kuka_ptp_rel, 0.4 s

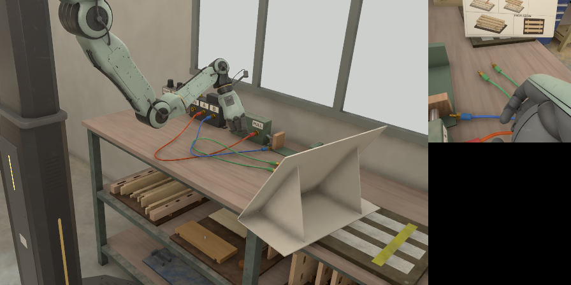R joints -1 29 86 -35 -112 126, 673 -120 82, 44 -10 -89, -62 -75 -22, 14, tips 22 34 129, 23 79 130, 8 53 89, -14 48 80. Torso joints 641. Base. Camera -524 -1090 694, 66 63 -40, 70 -71 5

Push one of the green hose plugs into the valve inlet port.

PTP_REL {A1 5.56, A2 3.75, A3 -9.25, A4 -6.77, A5 0.44, A6 5.99}
GRIP(13.8)
